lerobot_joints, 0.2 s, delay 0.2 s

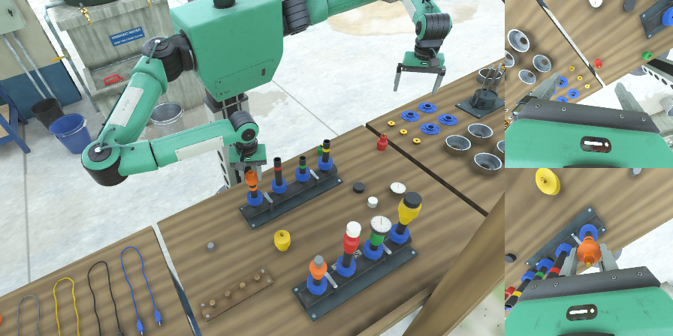R joints 76 45 -89 127 -104 89 -70, 430 -153 202, 0 -1 -100, -46 -89 0, 42. L joints 122 77 -121 112 96 -88 -14, 491 455 320, 0 0 -100, -73 -69 0, 108. Torso joints 776. Base. Camera 1093 -414 983, -64 26 -72, 48 87 -11
{"right_j1.pos": 75.8, "right_j2.pos": 44.7, "right_j3.pos": -89.2, "right_j4.pos": 127.4, "right_j5.pos": -104.0, "right_j6.pos": 89.2, "right_j7.pos": -69.6, "right_grip.pos": 38, "left_j1.pos": 121.5, "left_j2.pos": 77.3, "left_j3.pos": -120.6, "left_j4.pos": 111.9, "left_j5.pos": 96.1, "left_j6.pos": -87.6, "left_j7.pos": -14.0, "left_grip.pos": 99, "t1.pos": 775.7, "forward.pos": 0.0, "left.pos": 0.0, "turn_left.pos": 0.0}

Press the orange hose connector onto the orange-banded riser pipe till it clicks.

{"right_j1.pos": 74.3, "right_j2.pos": 44.5, "right_j3.pos": -90.2, "right_j4.pos": 126.5, "right_j5.pos": -106.0, "right_j6.pos": 88.0, "right_j7.pos": -70.0, "right_grip.pos": 31, "left_j1.pos": 121.5, "left_j2.pos": 77.2, "left_j3.pos": -120.6, "left_j4.pos": 111.7, "left_j5.pos": 96.1, "left_j6.pos": -87.6, "left_j7.pos": -14.0, "left_grip.pos": 99, "t1.pos": 775.4, "forward.pos": 0.0, "left.pos": -0.1, "turn_left.pos": 0.0}
